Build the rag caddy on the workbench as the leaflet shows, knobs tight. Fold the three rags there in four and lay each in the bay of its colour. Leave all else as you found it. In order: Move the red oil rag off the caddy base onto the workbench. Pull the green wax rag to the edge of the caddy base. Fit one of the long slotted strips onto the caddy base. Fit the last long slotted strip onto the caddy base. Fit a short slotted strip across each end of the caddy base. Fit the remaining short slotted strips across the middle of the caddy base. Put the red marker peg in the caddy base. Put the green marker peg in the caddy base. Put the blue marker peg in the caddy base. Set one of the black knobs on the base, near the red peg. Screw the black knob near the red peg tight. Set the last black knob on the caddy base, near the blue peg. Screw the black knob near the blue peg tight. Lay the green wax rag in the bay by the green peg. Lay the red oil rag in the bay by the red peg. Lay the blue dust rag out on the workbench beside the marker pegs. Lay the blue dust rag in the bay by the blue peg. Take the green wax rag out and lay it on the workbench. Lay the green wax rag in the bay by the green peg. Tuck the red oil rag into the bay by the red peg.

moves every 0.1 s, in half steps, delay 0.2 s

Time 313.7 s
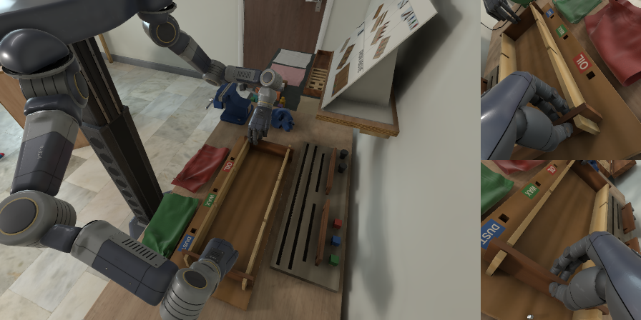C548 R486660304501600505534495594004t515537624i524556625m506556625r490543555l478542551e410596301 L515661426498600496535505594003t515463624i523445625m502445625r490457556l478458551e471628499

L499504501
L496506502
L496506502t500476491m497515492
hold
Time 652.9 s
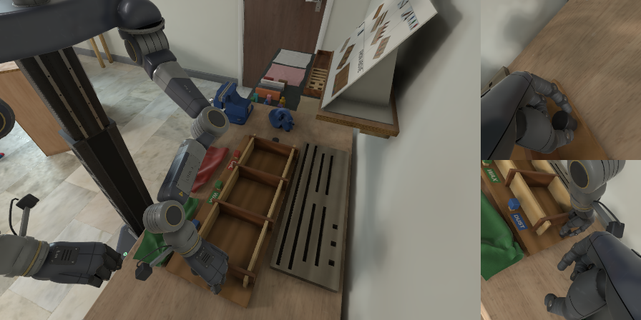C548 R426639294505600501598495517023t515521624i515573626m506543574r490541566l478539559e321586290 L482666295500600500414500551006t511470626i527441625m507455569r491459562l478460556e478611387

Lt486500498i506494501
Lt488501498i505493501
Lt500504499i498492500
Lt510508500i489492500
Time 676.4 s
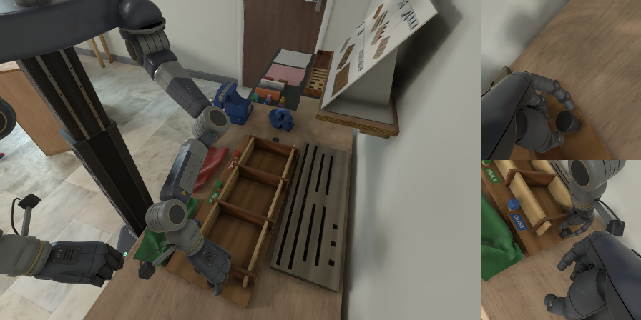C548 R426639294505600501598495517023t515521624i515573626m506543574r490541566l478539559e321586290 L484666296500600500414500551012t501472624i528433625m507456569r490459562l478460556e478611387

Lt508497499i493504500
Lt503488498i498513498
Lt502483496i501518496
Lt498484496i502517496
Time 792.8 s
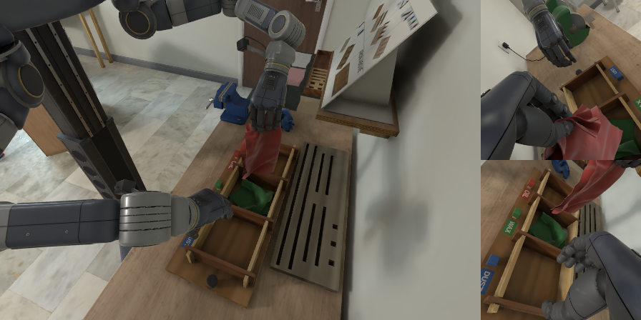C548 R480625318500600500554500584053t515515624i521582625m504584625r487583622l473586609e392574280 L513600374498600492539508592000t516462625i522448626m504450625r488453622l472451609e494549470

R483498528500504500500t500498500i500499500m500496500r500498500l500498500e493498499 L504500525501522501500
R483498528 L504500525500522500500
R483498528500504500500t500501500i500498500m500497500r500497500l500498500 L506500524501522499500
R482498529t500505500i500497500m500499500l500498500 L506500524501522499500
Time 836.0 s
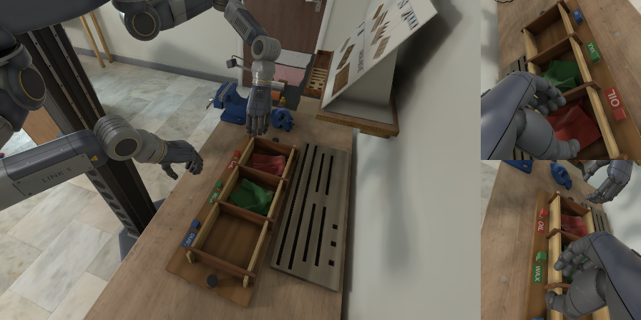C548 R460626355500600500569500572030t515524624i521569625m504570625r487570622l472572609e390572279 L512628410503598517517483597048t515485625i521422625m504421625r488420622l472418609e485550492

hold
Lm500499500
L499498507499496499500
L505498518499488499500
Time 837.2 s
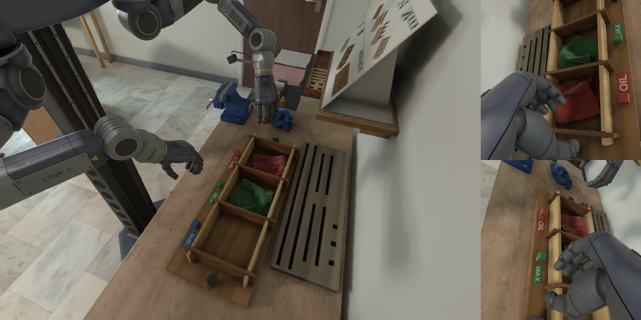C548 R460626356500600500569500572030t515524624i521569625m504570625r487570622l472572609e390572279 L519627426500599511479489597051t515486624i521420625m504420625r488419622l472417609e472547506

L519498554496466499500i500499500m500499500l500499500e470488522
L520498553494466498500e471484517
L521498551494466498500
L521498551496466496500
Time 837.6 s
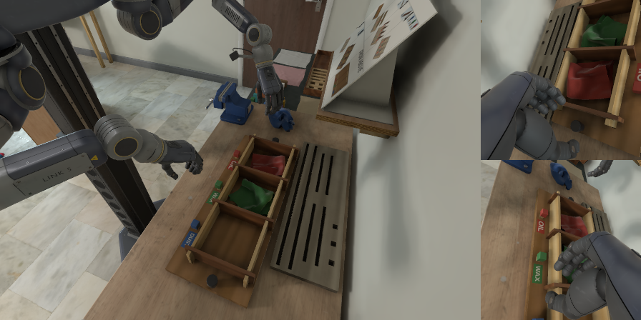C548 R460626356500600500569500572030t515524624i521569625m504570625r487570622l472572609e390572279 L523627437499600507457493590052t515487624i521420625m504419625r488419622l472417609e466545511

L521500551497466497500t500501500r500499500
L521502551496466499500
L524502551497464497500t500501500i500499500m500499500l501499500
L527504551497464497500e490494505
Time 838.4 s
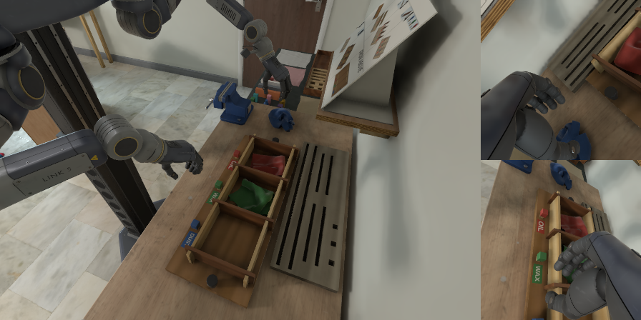C548 R460627356500600500569500572030t515524624i521569625m504570625r487570622l472572609e391572279 L535628460500600500415500553055t515488624i521418625m504418625r487417622l473415609e457541515

L534512546500464500500t500501500r500499500l500499500e514506494
L533514548500466500500
L533512548501466499500i500499500
L534512546501464499500
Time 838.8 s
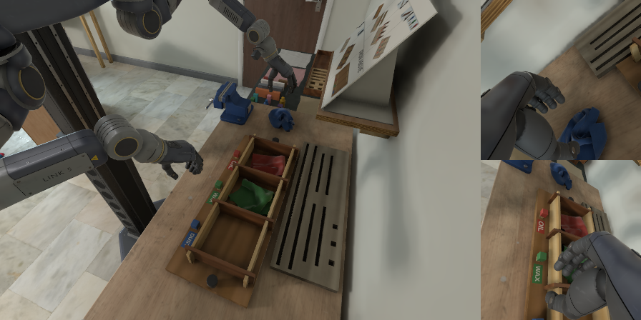C548 R460626356500600500569500572030t515524624i521569625m504570625r487570622l472572609e391572279 L543631471499600500404499529057t515489624i521417625m504417625r487417622l473414609e460542514

L535512548500464500500t500501500m500499500r500499500
L534512546500466500500e517528496
L533512548501466499500i500499500m500499500l500499500
L533512548501464499500
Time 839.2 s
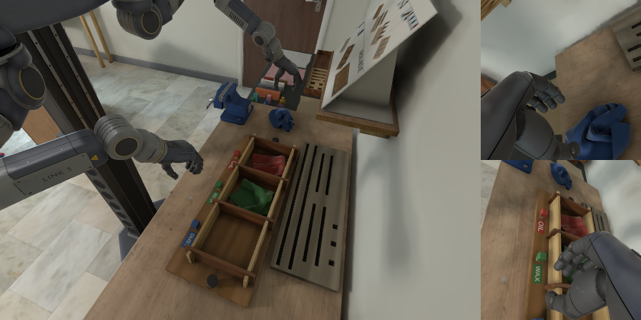C548 R460626356500600500569500572030t515524624i521569625m504570625r487570622l472572609e390572279 L551634482499600500400499502058t515490624i521417625m504417625r487416622l473414609e464544512

L528510541501468499500
L520508529500478500500
L511502518500486500500
hold
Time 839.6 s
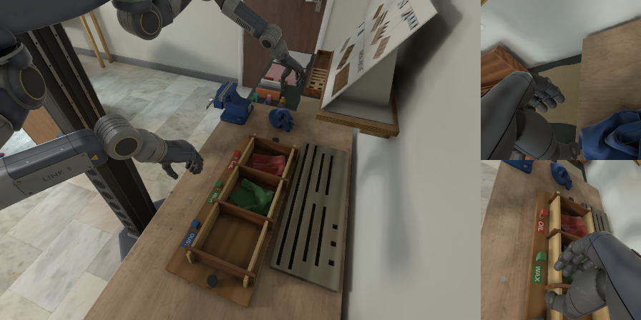C548 R460626356500600500569500572030t515524624i521569625m504570625r487570622l472572609e390572279 L558637491500600500402500478059t515490624i521416625m504416625r487416622l473413609e468548510

L499498501
L497498500
hold
hold
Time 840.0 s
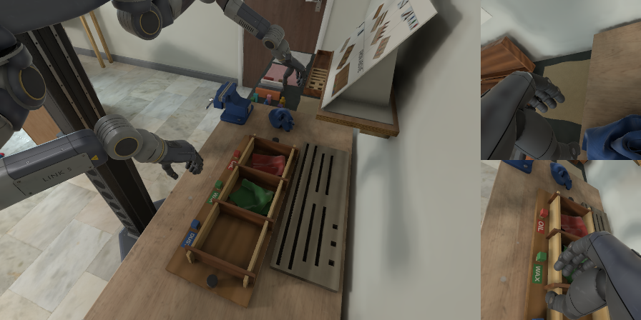C548 R460626356500600500569500572030t515524624i521569625m504570625r487570622l472572609e390572279 L559638493500600500403500474059t515490624i521416625m504416625r487416622l473413609e468548509

hold
L497498497
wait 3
L499498499e497508503
Le491536513
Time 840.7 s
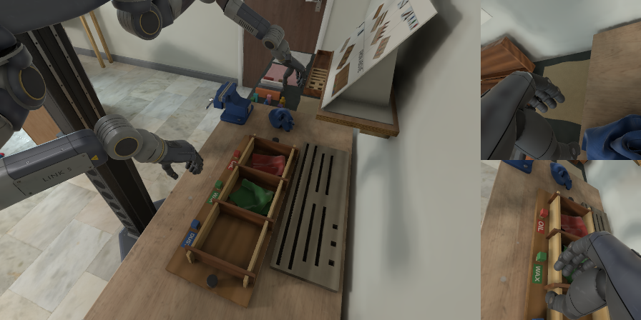C548 R460626356500600500569500572030t515524624i521569625m504570625r487570622l472572609e390572279 L559638492500600500403500474059t515490624i521416625m504416625r487416622l473413609e469548509

Le481556521
Le479566521
L497498500e480566514
Le482570508
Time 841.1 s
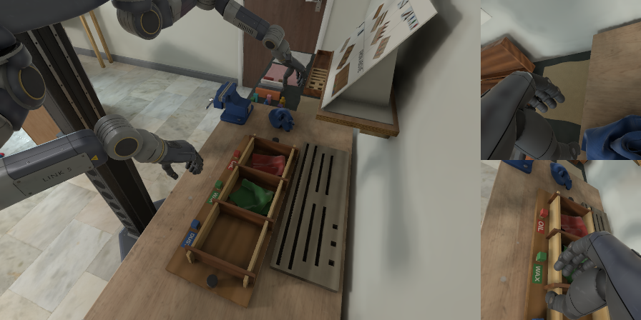C548 R460626356500600500569500572030t515524624i521569625m504570625r487570622l472572609e390572279 L559638492500600500403500474059t515490624i521416625m504416625r487416622l473413609e465558513

Le485572502
Le487572497
Le490568491
Le491566486
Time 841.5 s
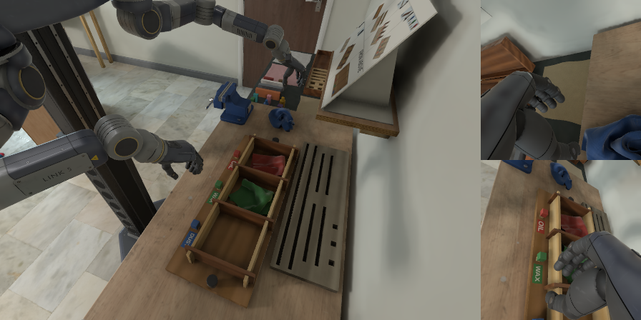C548 R460627356500600500569500572030t515524624i521569625m504570625r487570622l472572609e390572279 L559638492500600500403500474059t515490624i521416625m504416625r487416622l473413609e462570514

Le494550486
hold
hold
hold
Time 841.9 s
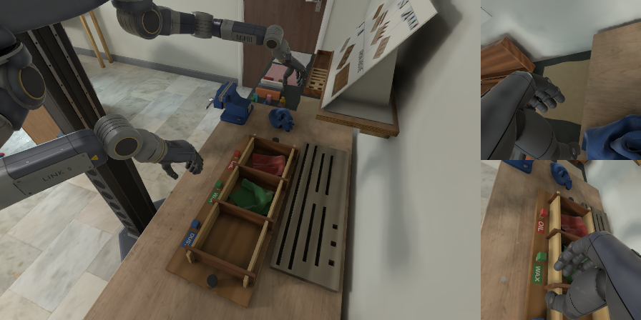C548 R460626356500600500569500572030t515524624i521569625m504570625r487570622l472572609e390572279 L559638492500600500403500474059t515490624i521416625m504416625r487416622l473413609e459584512

L492504488501494499500
L486514474500488500500t500498500i500501500r500501500l500501500
L481522461500482500500t500499500m500501500
L477528453500478500500m501500500l500502500
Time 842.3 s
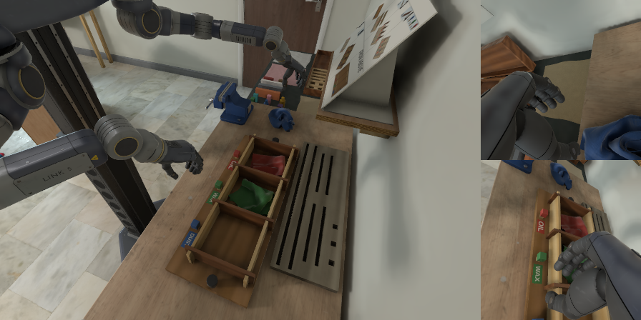C548 R460626356500600500569500572030t515524624i521569625m504570625r487570622l472572609e390572279 L558639490500600500405500470059t515490624i521416625m504416625r487416622l473414609e459585512

L474532448500476500500i500501500m500501500r500501500l500501500
L473532449500476500500m500500501r500502500l500501500
L475534453500478500500t500495500i500503500m500501500e516524476
L476540457500478500500t500498500i500502500m500502500l500501500e517522475
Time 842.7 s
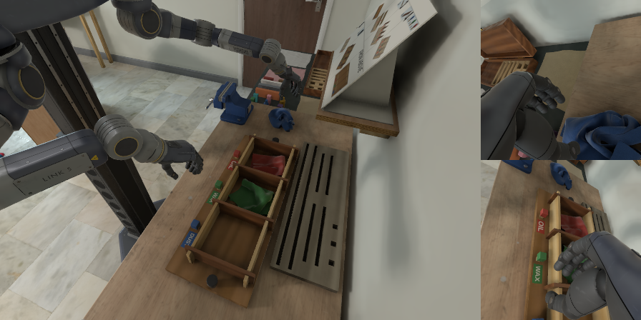C548 R460626356500600500569500572030t515524624i521569625m504570625r487570622l472572609e390572279 L553646479500600500411500453057t515489624i521417625m504417625r487417622l473415609e461591507

L479546463500480500500t500495500i500503500
L484552473500484500500t500501500i500501500m500502500r500501500l500501500
L489558479500488500500t500501500
L491558486500490500500
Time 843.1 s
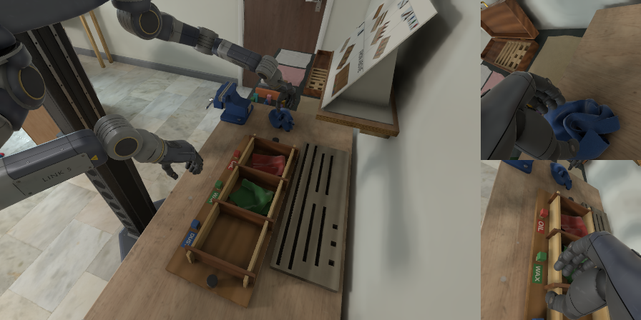C548 R460626356500600500569500572030t515524624i521569625m504570625r487570622l472572609e390572279 L549657471500600500419500441051t515485624i521420625m504419625r487418622l473417610e463597502

L494546492500492500500e506516481
L494530495500494500500
L496514499
hold
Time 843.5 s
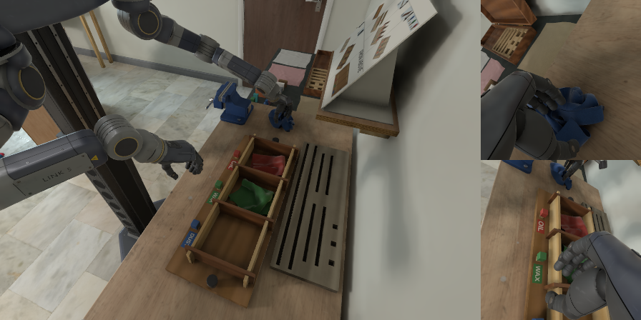C548 R460626356500600500569500572030t515524624i521569625m504570625r487570622l472572609e390572279 L548667469500600500423500436052t515487624i521420625m504419625r488419622l473417610e464602498

L499498499
hold
Lt500499500r500503500l500503500
L497498500500494500500t500495500i500502500m500502500r500506500l500506500
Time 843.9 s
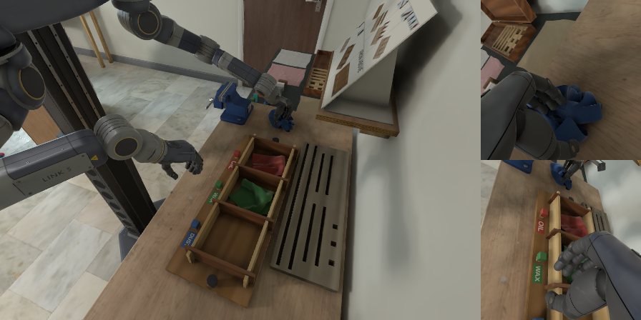C548 R460626356500600500569500572030t515524624i521569625m504570625r487570622l472572609e390572279 L548668469500600500423500436052t515487624i521420625m504419625r488419622l473417610e464602497

L496498499500488500500t500497500m500503500r500502500l500501500
L493500496500482500500t500495500i500503500m500502500r500504500l500503500
L493500496501476499500t500499500i500503500m500503500r500501500l500501500
L494500495501474499500t500495500i500503500m500502500r500504500l500504500
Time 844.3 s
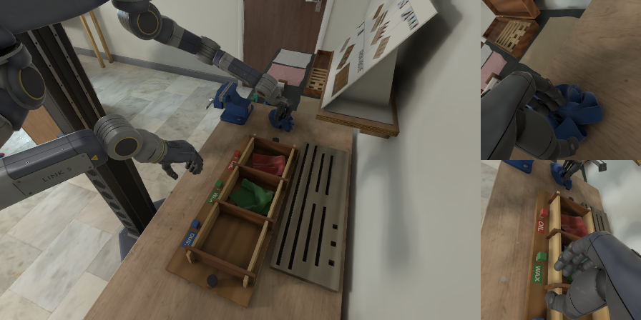C548 R460626356500600500569500572030t515524624i521569625m504570625r487570622l472572609e390572279 L548668469500600500429500429046t515483624i521422625m504422625r488423622l473421610e465603496

L496502496500474500500t500499500m500502500r500499500l500500499
L494506498500480500500t500496500i500502500r500504500l500504500
L496510499500488500500t500502500i500500501r500499500l500498500
L497512500500492500500i500499500l500498500e511498491
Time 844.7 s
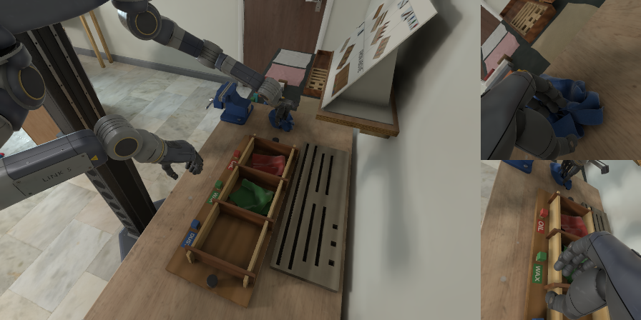C548 R460626356500600500569500572030t515524624i521569625m504570625r487570622l472572609e390572279 L547669468500600500443500418040t515480624i521425625m504424625r488426622l472424609e468604491

L497512500
L497508500500498500500r500499500
L497506500500498500500
hold
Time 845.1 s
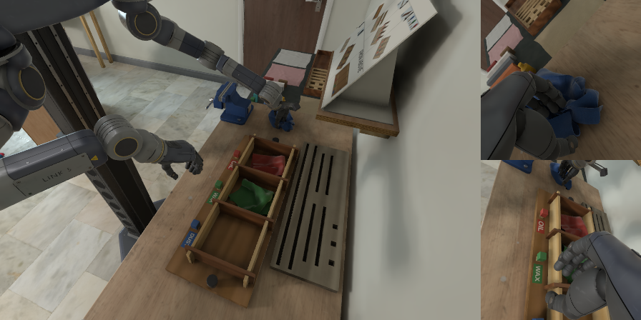C548 R460626356500600500569500572030t515524624i521569625m504570625r487570622l472572609e390572279 L547671468500600500446500416042t515482624i521424625m504424625r487425622l472422609e469605490

hold
L499500499
hold
Lt500499500r500502500l500502500
Lt500495500i500502500m500501500r500505500l500505500
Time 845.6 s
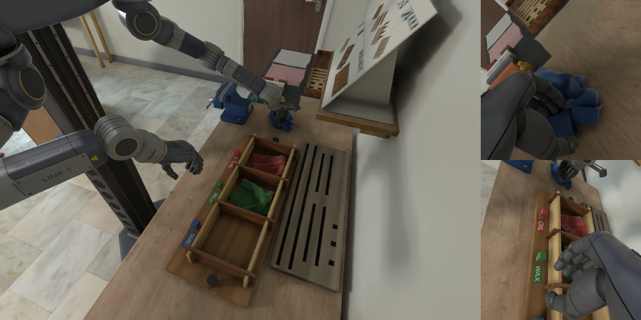C548 R460626356500600500569500572030t515524624i521569625m504570625r487570622l472572609e390572279 L547672467500600500447500415042t515482624i521424625m504424625r487424622l472422609e469605489

L497498500t500496500i500503500m500503500r500503500l500503500
Lt500496500i500502500m500501500r500503500l500504500
L496498499t501490498i500506499m500504499r500503500l500503500
Lt501482496i500509499m500506499r500504500l500504500
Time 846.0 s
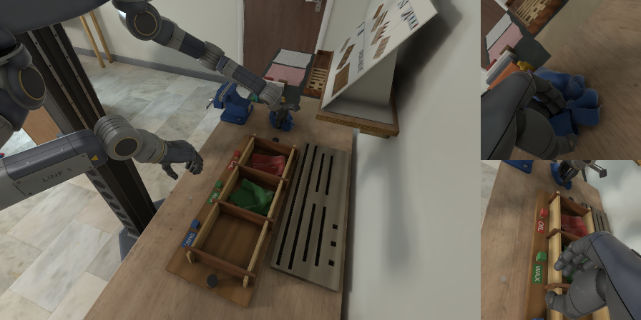C548 R460626356500600500569500572030t515524624i521569625m504570625r487570622l472572609e390572279 L547672467500600500447500415037t515478624i521426625m504426625r488428622l472426609e469605489

Lt501482495i500510498m500506499
L499500499t501487496i500508498m500506499r500504500l500504500
L497500497t501493498i500506499m500505499r500504500l500504500
Lt500499500i500503500r500504500l500504500
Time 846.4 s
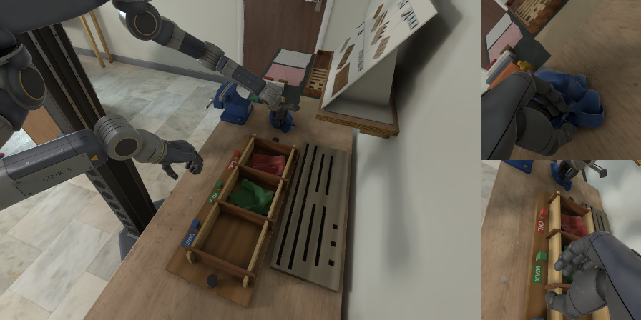C548 R460626356500600500569500572030t515524624i521569625m504570625r487570622l472572609e390572279 L547672467500600500447500415010t516460620i521436624m504432624r488432622l472430609e469605489

Lt499503502i500500501m500501501r500503500l500503500
L497498500t499504502m500501501r500503500l500503500
Lr500503500l500503500
L496498499t500499501i500502500m500502500r500503500
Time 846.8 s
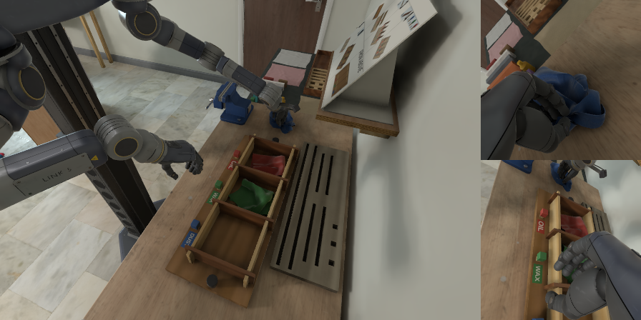C548 R460626356500600500569500572030t515524624i521569625m504570625r487570622l472572609e390572279 L546672467500600500447500415005t516458620i521439624m504436624r488437622l472435609e469605489

Lt501493498i500505499m500504499l501502500
L497500497i500505499r500502500l501502500
Lt500493498i500505499m500504499r500502500l500503500
Lt500495498i500504499r500502500
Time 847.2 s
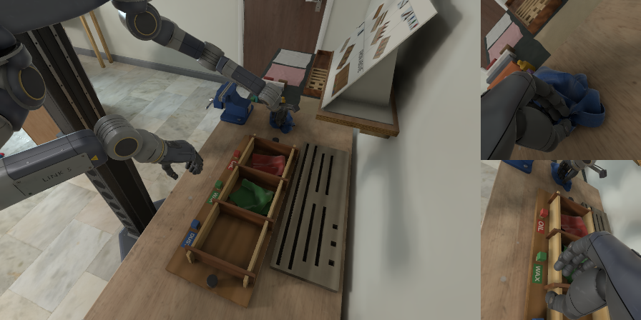C548 R460626356500600500569500572030t515524624i521569625m504570625r487570622l472572609e390572279 L546672467500600500447500415000t517455620i521442623m504439624r488440622l472438609e469605489

L496498499t500494498i500505499m500503500r500502500l500502500
Lr500502500
L496498499t501494498i499505499m500502500l500502500
L497498497i499506498m500503499r500502500l500502500
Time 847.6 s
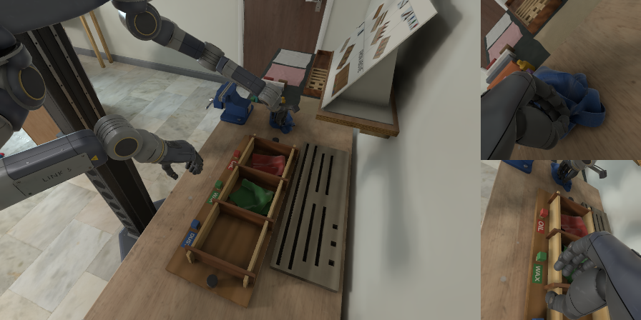C548 R460626356500600500569500572030t515524624i521569625m504570625r487570622l472572609e390572279 L546672466500600500447500415000t516453620i521444624m504443624r488443622l472441609e469605489

Lt501493498l500502500
Lm500503499r500502500
Lt501493497i500507498l500501500
L497500500t501493497m500504499l500501500
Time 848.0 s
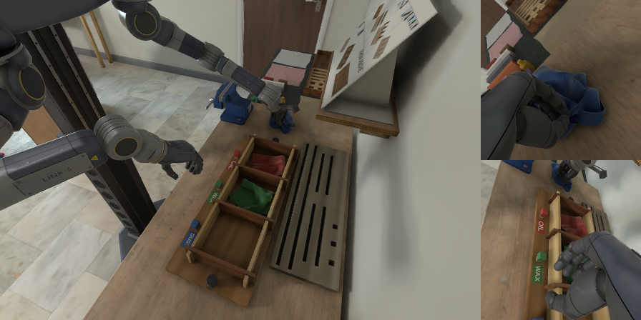C548 R460626356500600500569500572030t515524624i521569625m504570625r487570622l472572609e390572279 L546672466500600500447500415000t516452620i521444624m504443624r488445622l472444609e469605489

Li499508497r500501500
Lt501492497i499508497l500501500
Lr500501500
Lm501504499
Li500509497
Lr500501500l500501500
Lt501491496m500504498
hold
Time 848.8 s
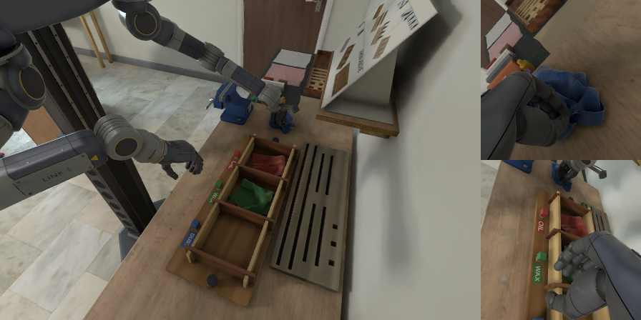C548 R460626356500600500569500572030t515524624i521569625m504570625r487570622l472572609e390572279 L546672466500600500447500415000t516452621i522444625m504444625r488448622l472446609e469605489

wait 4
L497492500
L496486499500502500500
L496480499500504500500
L497476500500506500500
L497474500500506500500
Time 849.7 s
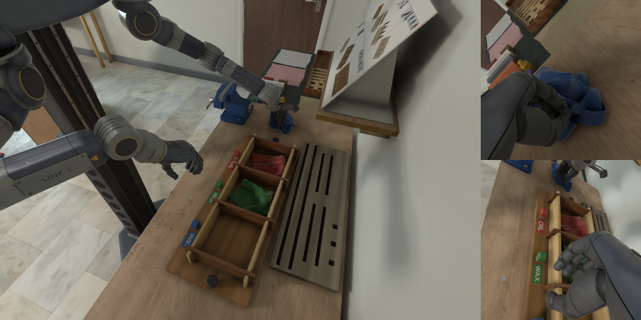C548 R460626356500600500569500572030t515524624i521569625m504570625r487570622l472572609e390572279 L545670465500600500446500416000t516452621i522444625m504445625r488448622l472446609e468605490

L497474500500506500500
L496476499500506500500
L496476499500504500500
L497474500500504500500e505486510
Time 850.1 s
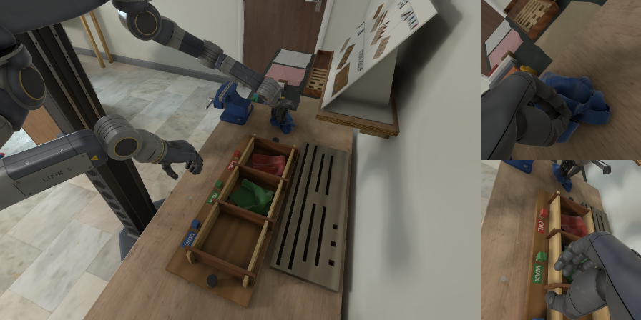C548 R460626356500600500569500572030t515524624i521569625m504570625r487570622l472572609e390572279 L545665465500600500442500418000t516452621i522444625m504445625r488448622l472446609e468604492

L497474500500506500500
L497480500
L497488497500502500500
L499492499500502500500
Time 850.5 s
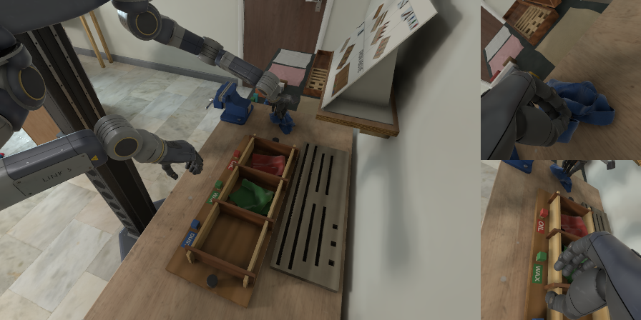C548 R460626356500600500569500572030t515524624i521569625m504570625r487570622l472572609e390572279 L545660465500600500439500421000t516452621i522444625m504445625r488448622l472446609e468601494

hold
hold
hold
hold
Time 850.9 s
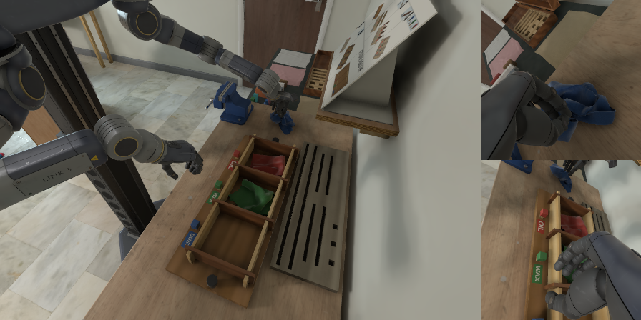C548 R460626356500600500569500572030t515524624i521569625m504570625r487570622l472572609e390572279 L545659465500600500438500421000t516452621i522444625m504445625r488448622l472446609e468601495

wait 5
L497492500
L496482502500502500500
L496472502500504500500
L494466500500504500500
L496464499500504500500
L496464499500504500500
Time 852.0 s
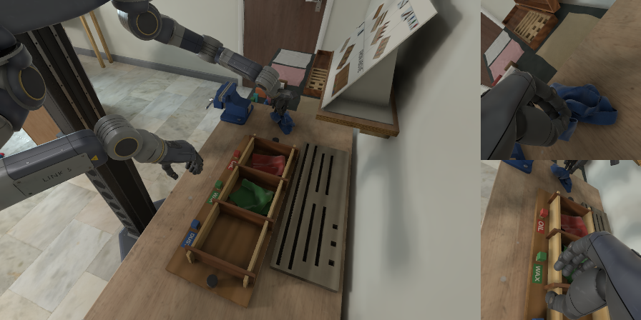C548 R460626356500600500569500572030t515524624i521569625m504570625r487570622l472572609e390572279 L545655465500600500437500422000t516452621i522444625m504445625r488448622l472446609e468600496

L496464499500504500500e505482510
L496464502500504500500e505480510
L496464502500504500500e503484508
L496464499500504500500e505486507
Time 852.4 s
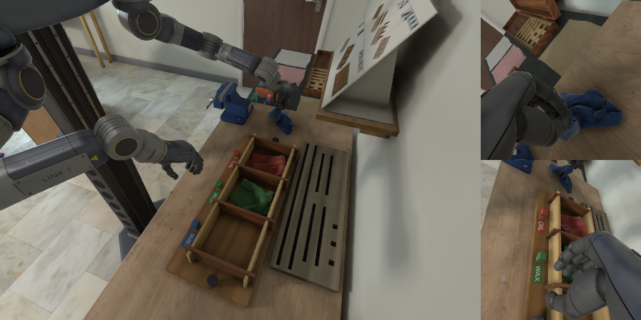C548 R460626356500600500569500572030t515524624i521569625m504570625r487570622l472572609e390572279 L544647465500600500435500424000t516452621i522444625m504445625r488448622l472446609e468596498

L496464499500504500500e505486507
L494464500500506500500e503484508
L493464499499506501500
L494464500500506500500
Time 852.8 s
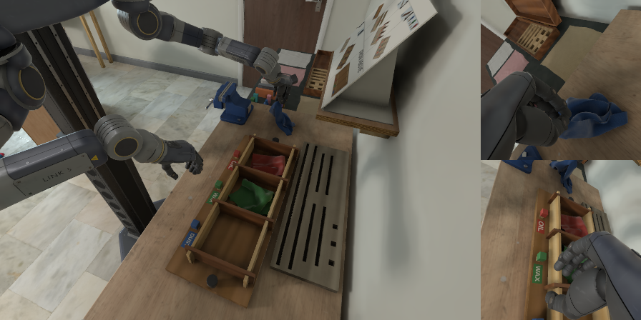C548 R460626356500600500569500572030t515524624i521569625m504570625r487570622l472572609e390572279 L544639465500600500432500427000t516452621i522444625m504445625r488448622l472446609e468593500

L493464499500506500500
L491464498500506500500
L493464499500508500500
L493466499500508500500
